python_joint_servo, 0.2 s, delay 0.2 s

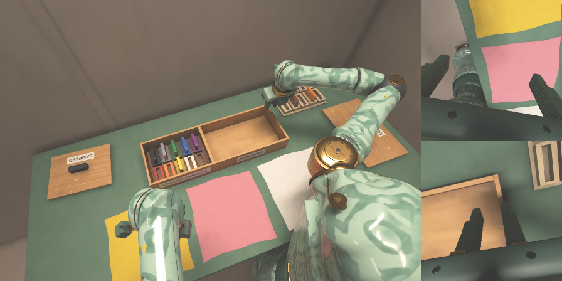R joints 97 134 -84 130 112 -99 92, 204 -583 124, 11 -23 -97, -91 -42 0, 26. L joints 133 4 -102 81 156 -105 105, 474 -32 256, 0 0 -100, 0 -100 0, 110. Torso joints 248. Base. Camera 356 78 870, 8 -54 -84, -99 -9 -4
right.servo_j([1.689, 2.345, -1.465, 2.266, 1.957, -1.733, 1.608])
right.gripper.move(0.026)
left.servo_j([2.326, 0.073, -1.779, 1.408, 2.722, -1.838, 1.840])
left.gripper.move(0.110)
torso.move(0.248)
base.move(0.000, 0.000, 0.000)

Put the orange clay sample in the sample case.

right.servo_j([1.795, 2.522, -1.499, 2.079, 1.981, -1.768, 1.242])
left.servo_j([2.328, 0.073, -1.779, 1.409, 2.722, -1.839, 1.841])
